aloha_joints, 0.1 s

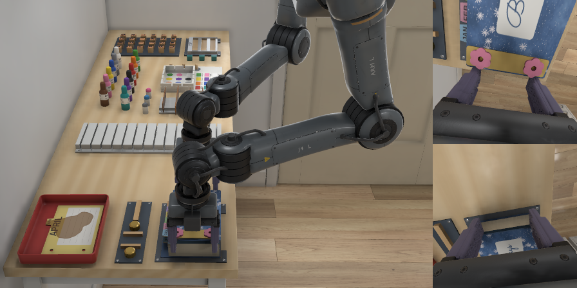R joints 0 -3 -53 86 11 -87 -48, 286 83 54, 0 3 -100, -100 -1 0, 75. L joints -23 -7 12 110 -3 -86 79, 285 287 54, 0 -3 -100, -100 -1 0, 75. Torso joints 679. Base. Camera 232 1183 872, 1 -84 -54, -100 -1 1
[-0.402, -0.120, 0.212, 1.917, -0.047, -1.509, 1.383, 0.79, 0.004, -0.057, -0.927, 1.496, 0.196, -1.522, -0.845, 0.80, 0.679, 0.000, 0.000, 0.000]

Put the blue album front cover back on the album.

[-0.401, -0.127, 0.213, 1.918, -0.050, -1.510, 1.379, 0.79, 0.003, -0.063, -0.925, 1.495, 0.196, -1.516, -0.844, 0.80, 0.679, 0.000, 0.000, 0.000]
